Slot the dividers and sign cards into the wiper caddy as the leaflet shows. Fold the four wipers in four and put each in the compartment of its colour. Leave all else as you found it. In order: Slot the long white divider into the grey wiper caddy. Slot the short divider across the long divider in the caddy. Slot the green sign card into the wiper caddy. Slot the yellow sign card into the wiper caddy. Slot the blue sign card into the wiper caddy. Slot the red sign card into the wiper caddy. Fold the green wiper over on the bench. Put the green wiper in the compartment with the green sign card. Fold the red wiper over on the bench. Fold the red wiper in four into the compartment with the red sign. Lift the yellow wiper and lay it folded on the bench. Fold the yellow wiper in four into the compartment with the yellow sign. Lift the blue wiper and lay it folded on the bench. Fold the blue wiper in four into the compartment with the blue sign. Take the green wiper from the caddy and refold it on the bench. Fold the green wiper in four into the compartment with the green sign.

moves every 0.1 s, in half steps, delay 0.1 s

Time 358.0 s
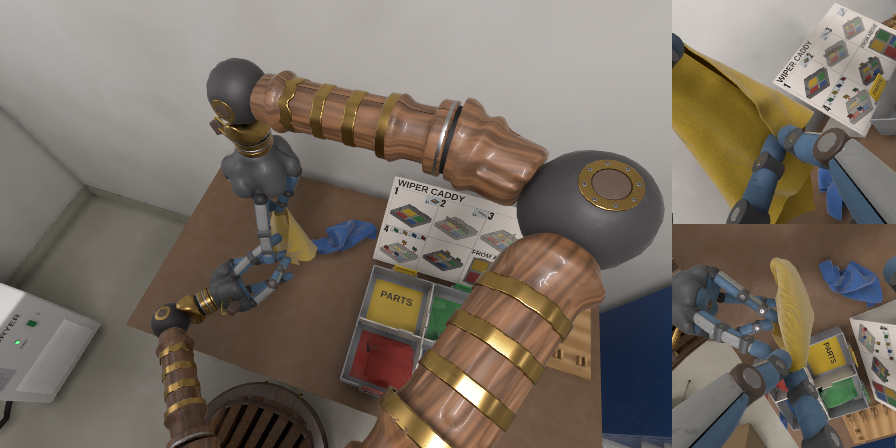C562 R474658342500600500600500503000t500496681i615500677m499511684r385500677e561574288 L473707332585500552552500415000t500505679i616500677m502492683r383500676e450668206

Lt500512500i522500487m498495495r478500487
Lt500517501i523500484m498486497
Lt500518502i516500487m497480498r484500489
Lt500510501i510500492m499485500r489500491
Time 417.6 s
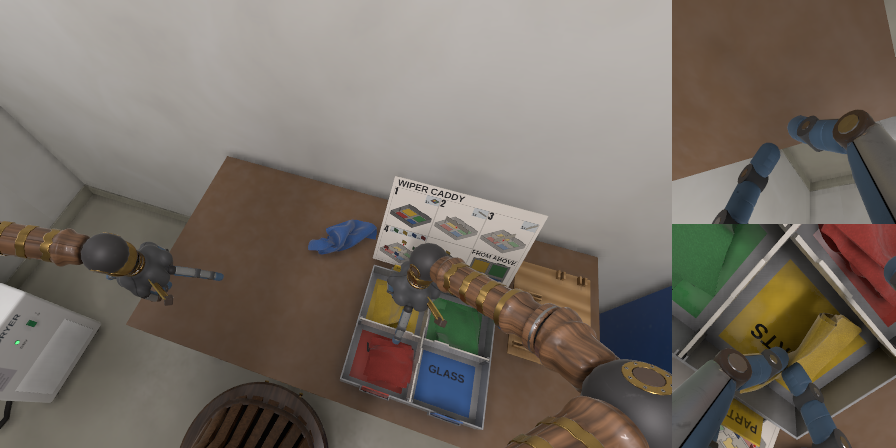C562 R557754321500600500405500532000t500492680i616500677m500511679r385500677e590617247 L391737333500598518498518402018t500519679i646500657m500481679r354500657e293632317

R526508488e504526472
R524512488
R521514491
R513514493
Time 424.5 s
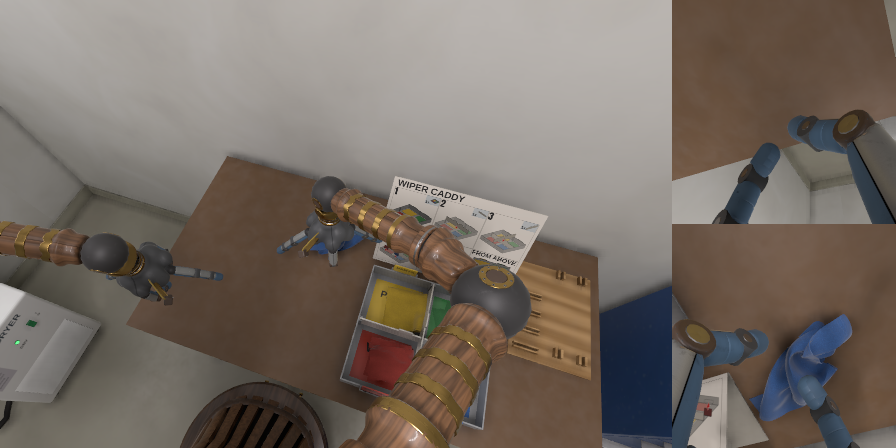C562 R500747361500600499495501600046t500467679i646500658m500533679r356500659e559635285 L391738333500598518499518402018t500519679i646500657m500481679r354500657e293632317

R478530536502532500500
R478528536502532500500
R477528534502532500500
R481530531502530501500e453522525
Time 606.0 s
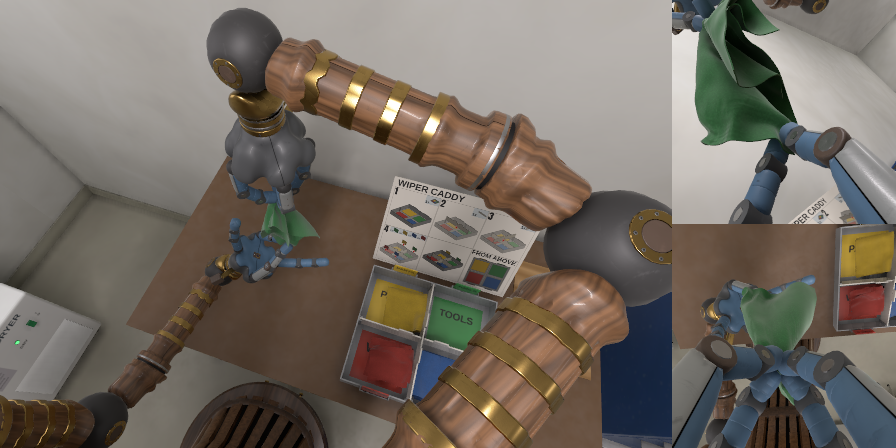C562 R481638334500600500536500407004t500487676i503499677m499511676r486497673e569581281 L477690335573432497496500400000t500508680i629500670m498493682r371500670e384709246

Li492500505r508500505
Li491500504r509500505
Li493500504
Li494500503r505500502
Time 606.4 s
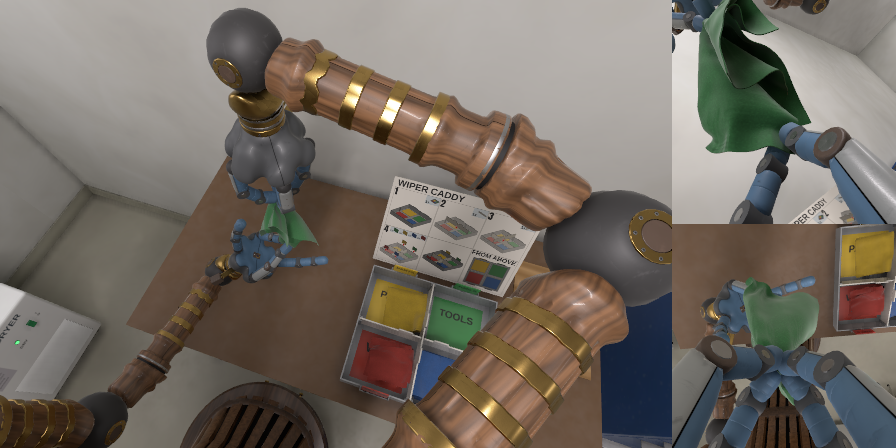C562 R481638334500600500536500407004t500487676i503499677m499511676r486497673e569581281 L477690335573432497496500400000t500508680i619500675m497493682r381500676e384709246

Lr503500501
Lr503500501
hold
hold
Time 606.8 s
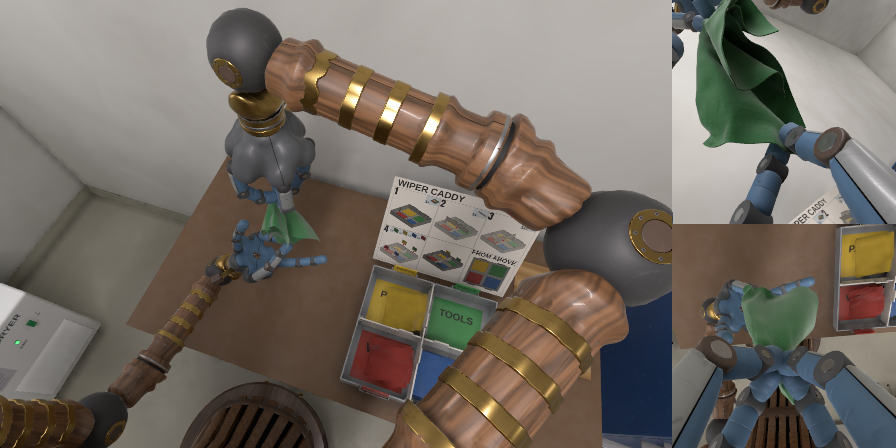C562 R481638334500600500536500407004t500487676i503499677m499511676r486497673e569581281 L477690335573432497496500400000t500508680i616500677m497493682r384500677e384709246

hold
hold
hold
hold
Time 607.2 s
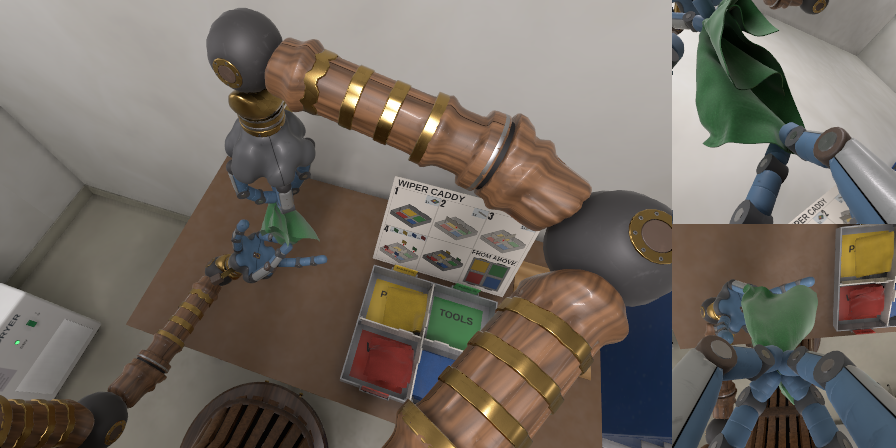C562 R481638334500600500536500407004t500487676i503499677m499511676r486497673e569581281 L477690335573432497496500400000t500508680i616500677m497493682r384500677e384709246

hold
hold
hold
hold
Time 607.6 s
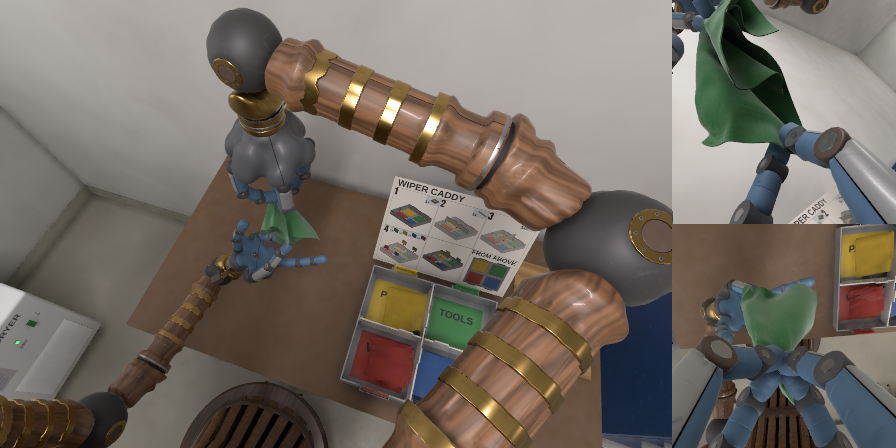C562 R481638334500600500536500407004t500487676i503499677m499511676r486497673e569581281 L477690335573432497496500400000t500508680i616500677m497493682r384500677e384709246

hold
R503496495500502502500 L495492497501502504500
R509492494500504502500e511498487 L491488498502502510500
R512492491500504502500e513498485 L491488498503500512500
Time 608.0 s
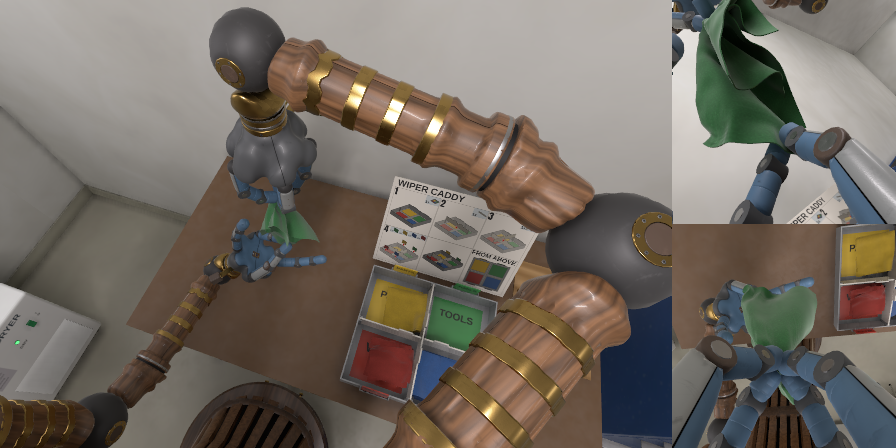C562 R482637334499600500535500406004t500487676i503499677m499511676r486497673e570580279 L476689336576435496495500400000t500508680i616500677m497493682r384500677e385709244

R512492491501504504500e513504485 L493488497503500514500
R512492491499504504500e515510484 L492486500504500516500
R513492493499504504500e516508482 L490484500504502516500
R513492493501504506500e516506480 L490484500504502516500
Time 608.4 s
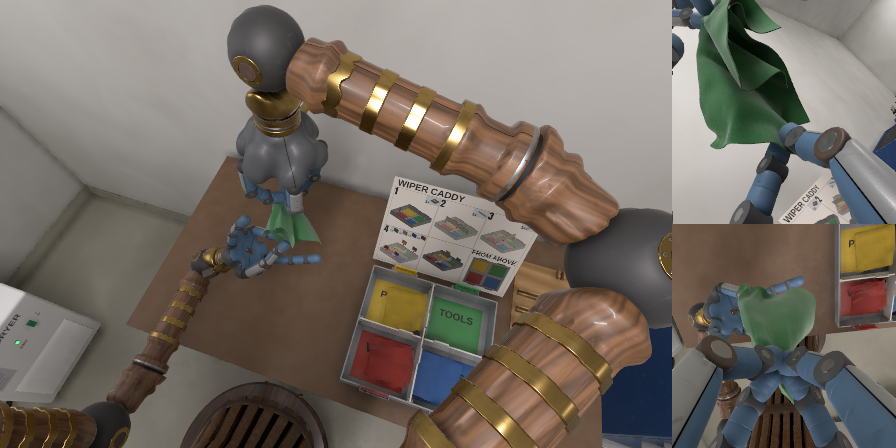C562 R486635332496600500532501405004t500487676i503499677m499511676r486497673e574581275 L476687336583444494494502400000t500508680i616500677m497493682r384500677e387709241

R513492493501504506500 L490482500504500516500
R514492491499504506500 L490482500504500518500
R516494490499504504500 L488482501502502518500
R516494490499504504500 L488482501503502520500
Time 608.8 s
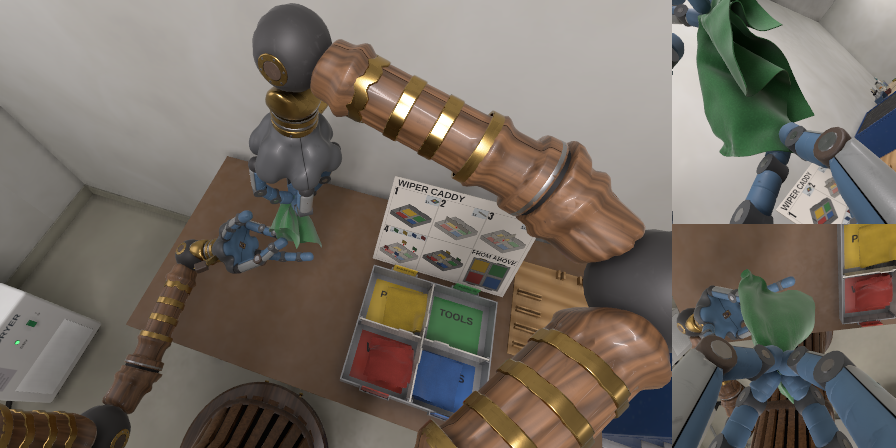C562 R490634331491600500529503404004t500487676i503499677m499511676r486497673e578583270 L474684336589456493493503400000t500508680i616500677m496493682r384500677e387709240

R514494491499506506500 L490482500505502519500
R517496492501506506500 L490480500505502519500
R517496492501504506500 L488480501505500521500
R516498490499506506500 L488480501505500521500
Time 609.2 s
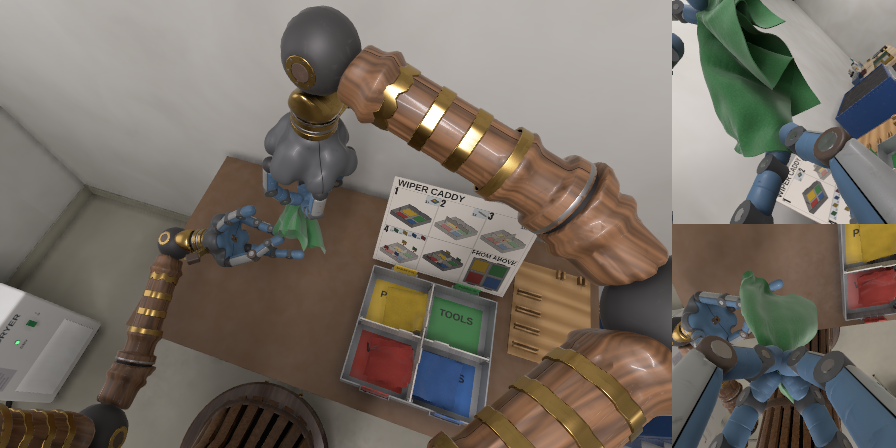C562 R494633329486599501525504403004t500487676i503499677m499511676r486497673e582586265 L472680337595471491492505400000t500508680i616500677m496494682r384500677e386709241

R516498490499506506500e516510474 L488478501505502521500
R516498490499506506500 L488478501505502521500
R514500491500506508500 L487478499505502523500
R515502492502506508500 L485478499505502523500
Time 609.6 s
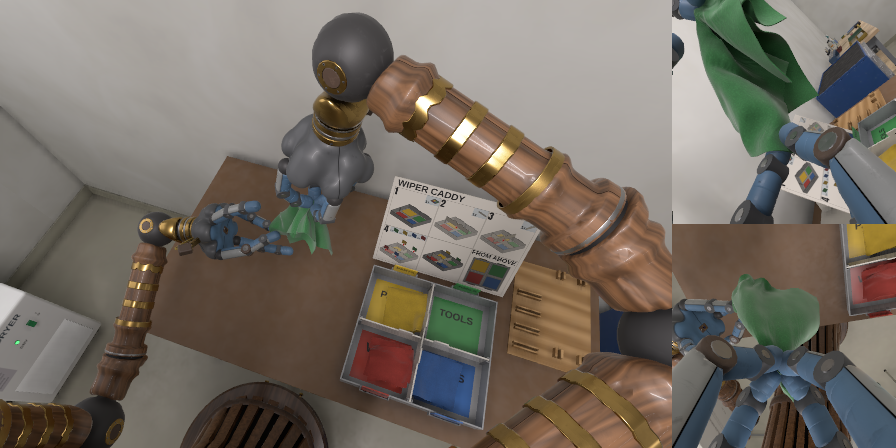C562 R498633327481598501519505402004t500487676i503499677m499511676r486497673e586589258 L471676337599489489489507401000t500508680i616500677m496494682r384500677e382710245

R515502492502506508500 L486476501505502523500
R514502491499506506500 L488476501505502523500
R512504491499506506500 L488476501506502525500
R512506491500506508500 L488476501504502526500
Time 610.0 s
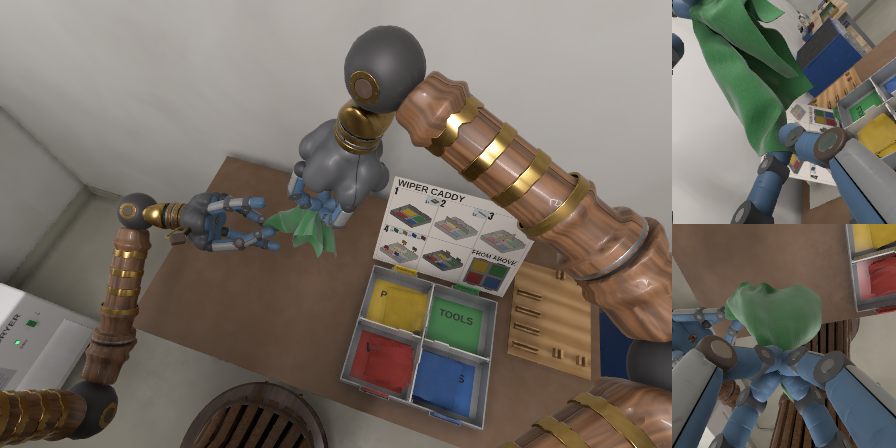C562 R502634326475597503514507401004t500487676i503499677m499511676r486497673e589594252 L469672337599509487487508401000t500507680i616500677m495494682r384500677e375710254

R510506491500506508500 L486476501504502526500
R510508491502506508500 L488478501506502525500
R509508494502506508500e509518475 L490476500505502523500e477494540
R509508494500508508500 L488474501505502523500e453478579
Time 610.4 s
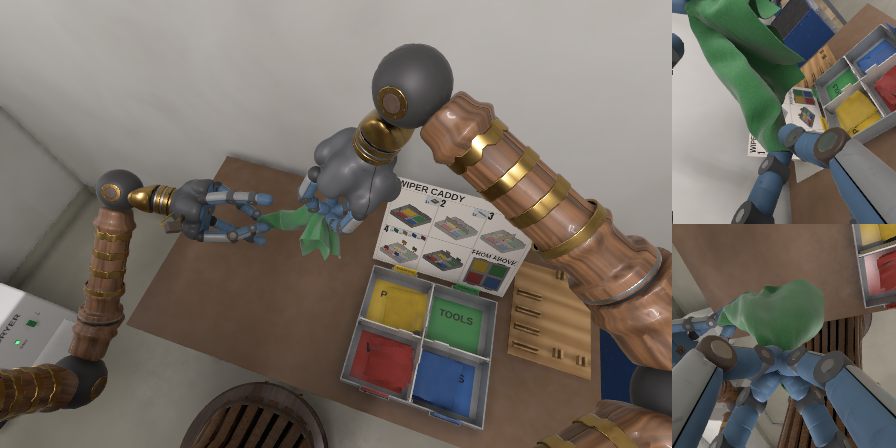C562 R505636325469595505509508401004t500487676i504499677m499511676r486497673e592599246 L466668338595528487484508402000t500507680i616500677m494494682r384500677e368708267

R508510492499508506500 L490474500506502525500e436474597
R507512494500506508500 L484480504506502527500e448470594
R503510495500506508500 L486476501506502525500e462462591
R505510495502506508500 L488476501506502525500e468456590
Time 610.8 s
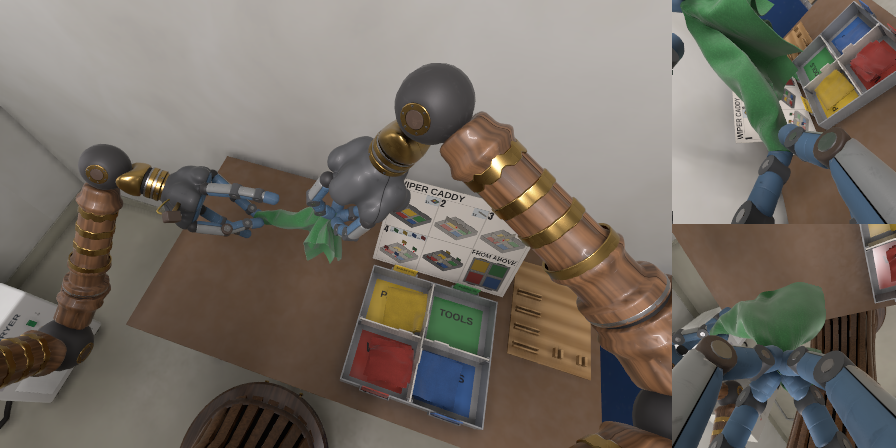C562 R507639324463593506503508400004t500487676i504499677m499511676r486497673e593604241 L464663339587548487481509402000t500507680i616500677m494494682r384500677e357701287

R504512493502506508500 L490476500504502526500
R503512493500506508500 L490476500504502526500
R501512496500508508500 L490476500505502523500
R499514496499508506500 L490476500505502523500
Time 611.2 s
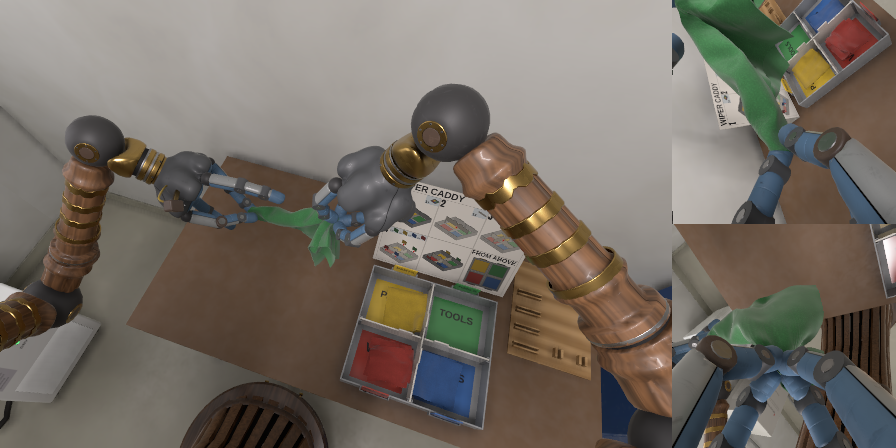C562 R508642323458590509497508400004t500487676i504499677m499511676r486497673e594610236 L462659339575565488478508403000t500507680i616500677m494494682r384500677e352690306

R499514496501506506500 L490476500506502525500e479428587
R497512497502506508500 L490478500506502525500e468414590
R495514497500506508500 L488478503504502524500e469410585
R493514497499506506500 L490478500503502522500e475406578
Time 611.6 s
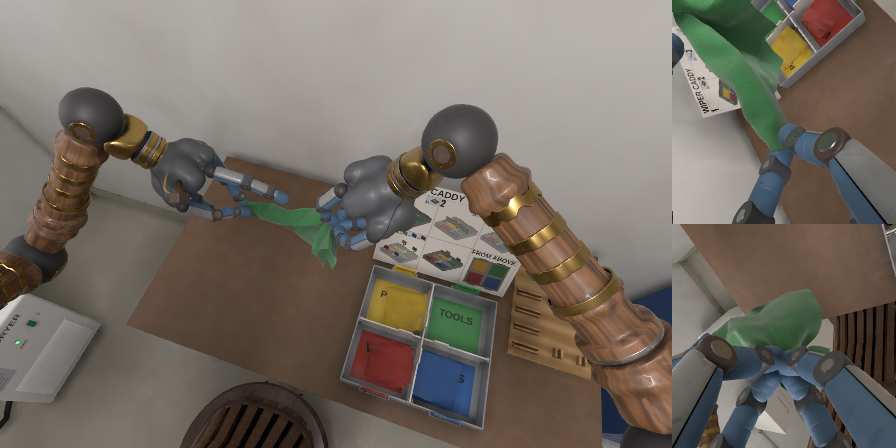C562 R508645323453588511492508401004t500487676i504499677m499511676r486497673e594616232 L460654340561579490475507403000t500507680i616500677m493494682r384500677e346672325

R493514497502506508500 L490478500505504521500e480402572
R493514497502506508500 L490478500505504523500e487400567
R493514497499506506500 L492478500505502521500e491398560
R492512500499506506500 L492480500503502522500e494398553
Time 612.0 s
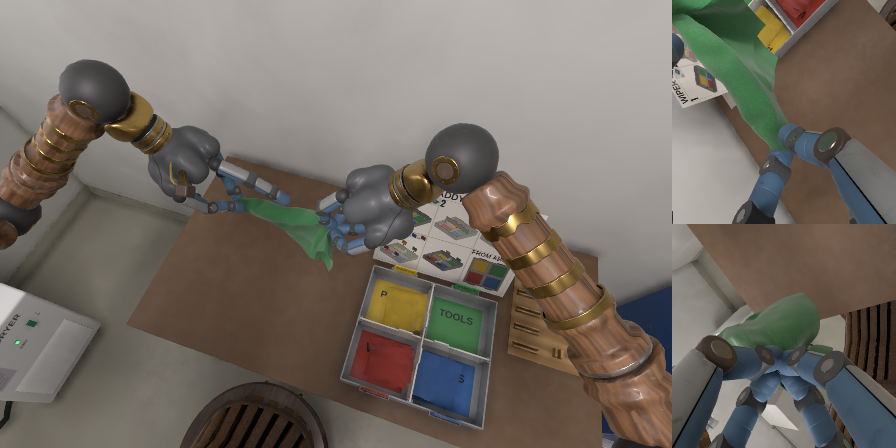C562 R507649323449585513487508401004t500487676i504499677m499511676r486497673e594622229 L458650340546588492473506404000t500507680i616500677m493494682r384500677e342650340

R490512500501506506500 L492480500503502522500e499398548
R487512499501506506500 L492480500505502519500e503396540
R487512499501504506500 L491482498505502519500e502400534
R488510501501504506500 L490482500505502519500e509402529
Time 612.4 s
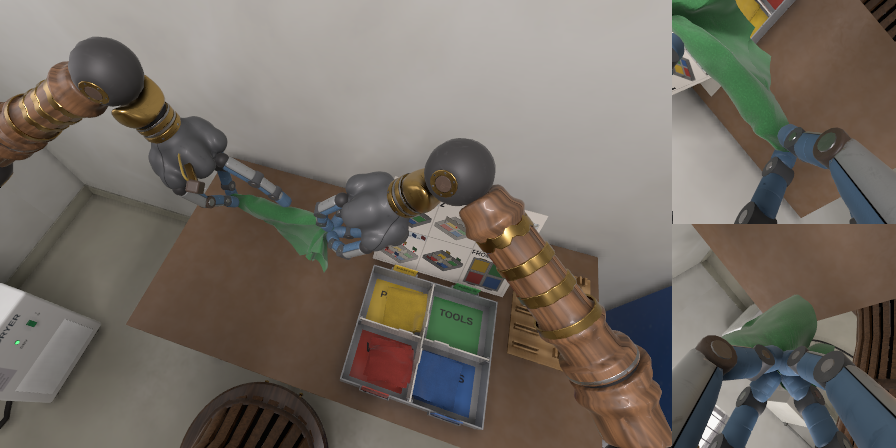C562 R505652324446582516483508402004t500487676i504499677m499511676r486497673e593627227 L456647340531595494471504405000t500506680i616500677m490496681r384500677e342627349

R488510501501506506500 L492482500502502518500e509406522
R488512501499506506500 L494484499502500518500e512418518
R488510501499504506500 L492484500504500518500e520430514
R488508501501504506500 L494484499504502516500e523440511
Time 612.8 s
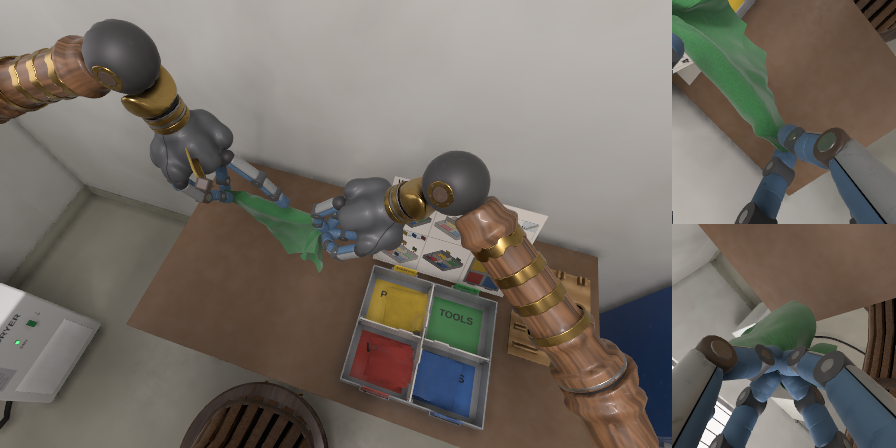C562 R502655325442580518479506402004t500487676i504499677m499511676r486497673e592631226 L455644341517599497470502405000t500506680i616500677m490496681r384500677e345607353

R486508501501504504500 L494486499504502516500e523440509
R486508501501504504500e497508503 L492488500503502514500e520440506
R488506501501504504500e496506499 L494486499503502514500e519444504
R487506499501504504500 L494488499503500512500e519446502
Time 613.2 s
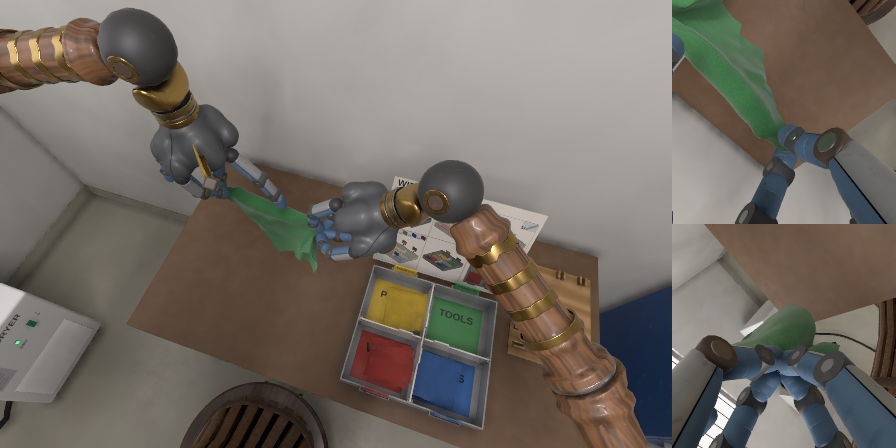C562 R500656326440578520476506403004t500487676i504499677m499511676r486497673e591633225 L454641341505600499468501405000t500506680i616500677m490496681r384500677e349594355

R487506499 L493490497502500510500e516458500
R492502500500502502500 L495492497501500506500e515478501
L496496499e508494500
hold
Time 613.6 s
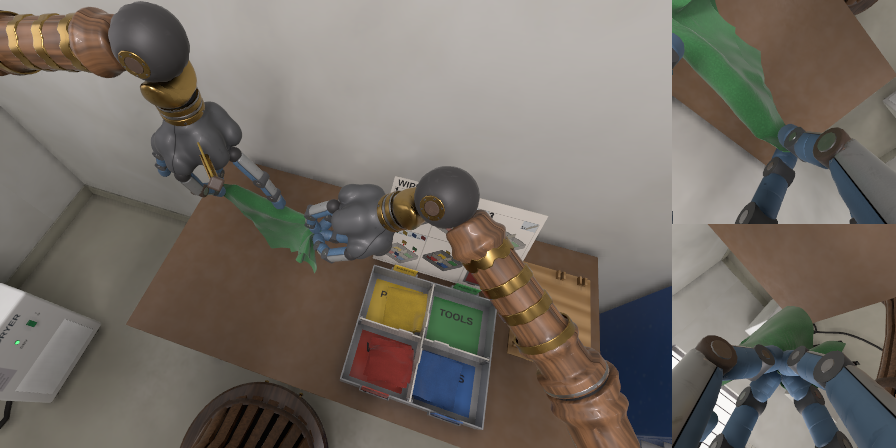C562 R499658326439577521474506404004t500487676i504499677m499511676r486497673e591635225 L453640341500600500468500405000t500506680i616500677m490496681r384500677e351587355

hold
hold
hold
hold
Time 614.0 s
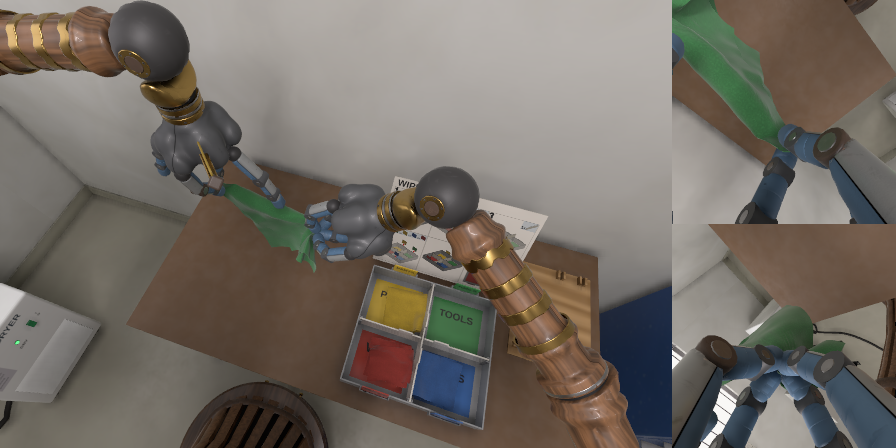C562 R499658326439577521474506404004t500487676i504499677m499511676r486497673e591635225 L453640341500600500469500405000t500506680i616500677m490496681r384500677e351588355

R495498497
hold
hold
hold
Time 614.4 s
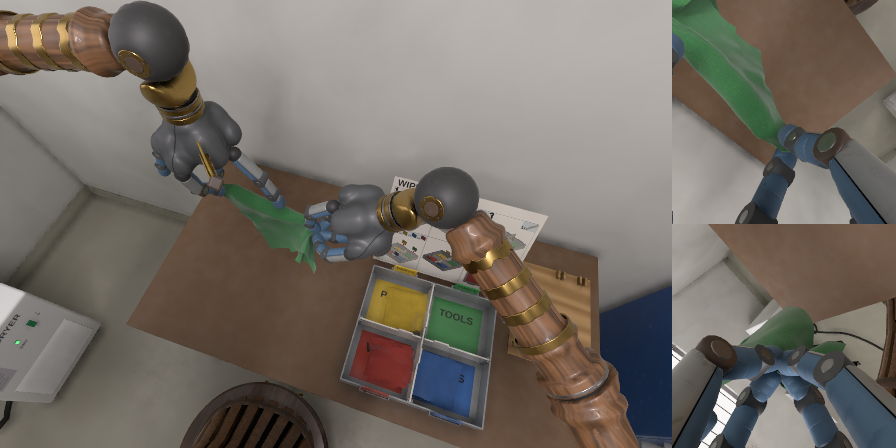C562 R498658326439577521474506404004t500487676i504499677m499511676r486497673e591635225 L453640341500600500469500405000t500506680i616500677m490496681r384500677e351588355

hold
hold
R498498499
Rt500519487i470501473m501470477r522503484
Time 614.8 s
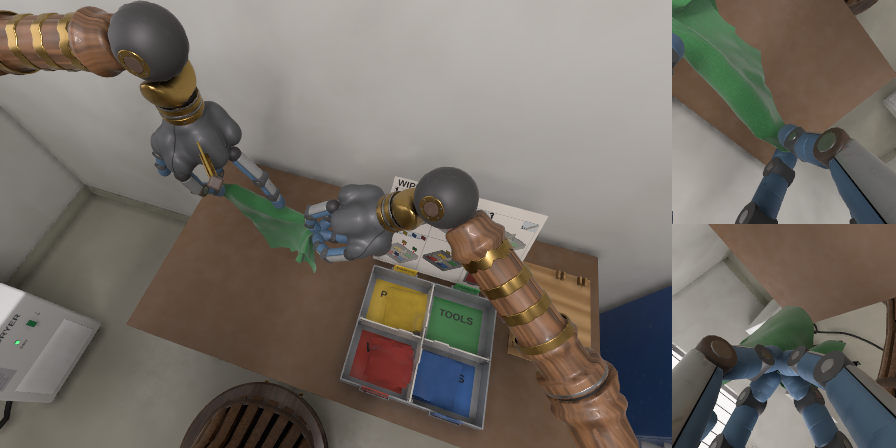C562 R499658326439577521474506404004t500487676i504499677m499511676r486497673e591635225 L453640341500600500469500405000t500506680i616500677m490496681r384500677e351588355

Rt500501496i494501490m501492492r504503496
Rt500484501i525501502m501519501r483503504
Rt500477503i531501503m501528504r474503507
Rt500477504i533501504m501529505r473502507
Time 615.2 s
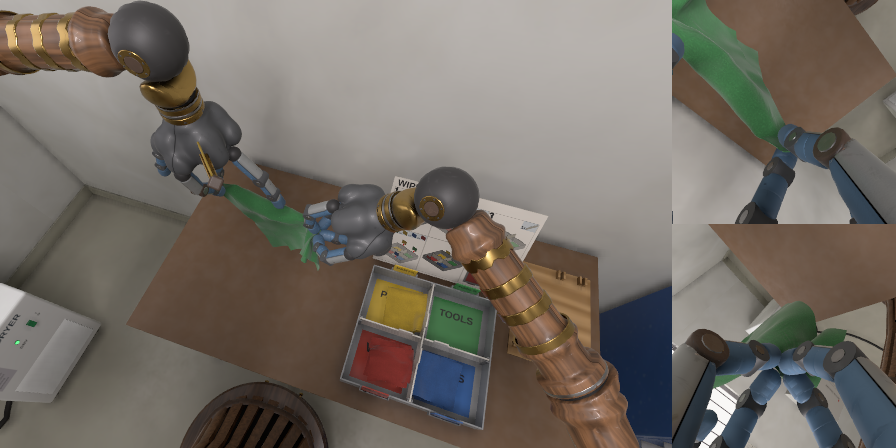C562 R499657326439577521474506404032t500473677i520500677m500524676r474499676e591635225 L453640341500600500469500405000t500506680i616500677m490496681r384500677e351588355

Ri520500502m500516503r486501503
hold
hold
Ri501500500
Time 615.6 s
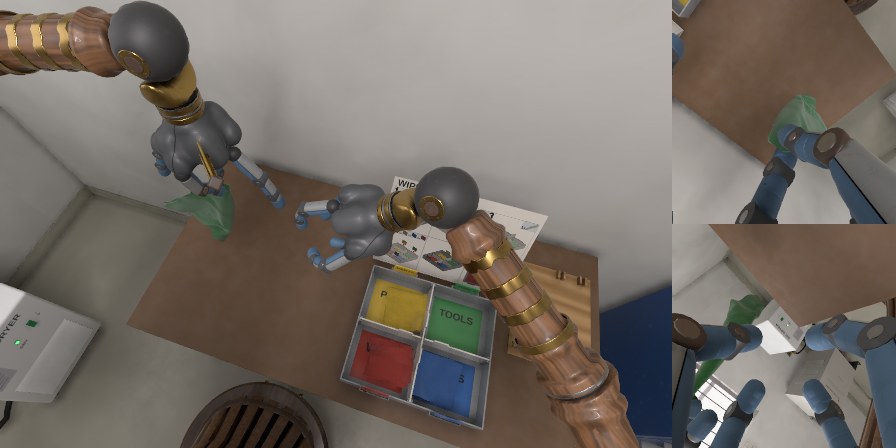C562 R499657326439577521474506404060t500460679i540500679m500540679r460500679e591635225 L453640341500600500469500405000t500506680i616500677m490496681r384500677e351588355

hold
hold
hold
hold
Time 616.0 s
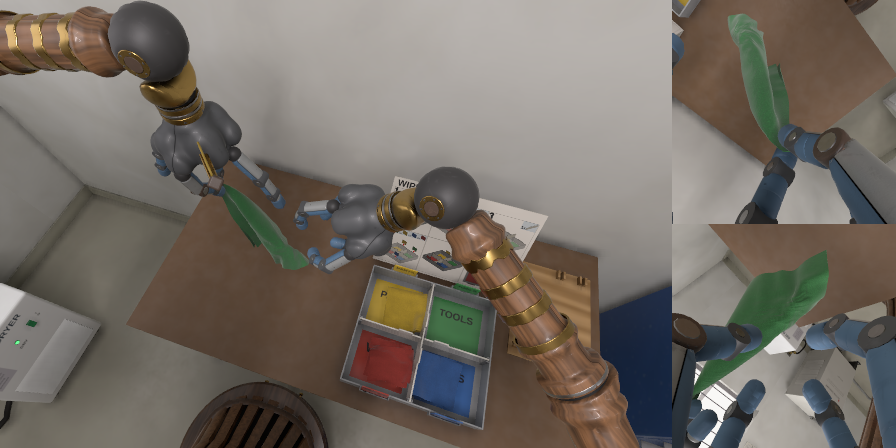C562 R499657326439577521474506404060t500460679i540500679m500540679r460500679e591635225 L453640341500600500469500405000t500506680i616500677m490496681r384500677e351588355

hold
R500498498
R503500495498502500500
R511502493495504505500
